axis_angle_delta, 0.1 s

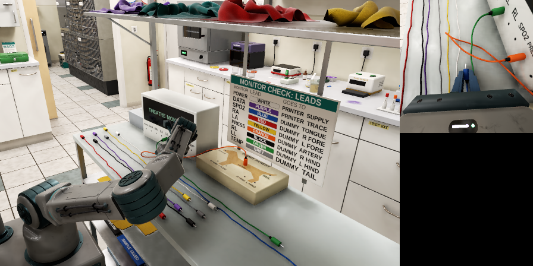R 484 30 877, 0 57 -82, 100 -1 -1, 12. Base. Camera -20 -827 1437, 56 72 -40, 79 -61 1

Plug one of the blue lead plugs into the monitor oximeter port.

position: -1.2 0.0 2.0; rotation: 0.00 0.00 -1.00 7.0; gripper: 0.0
base: 0.0 0.0 0.0
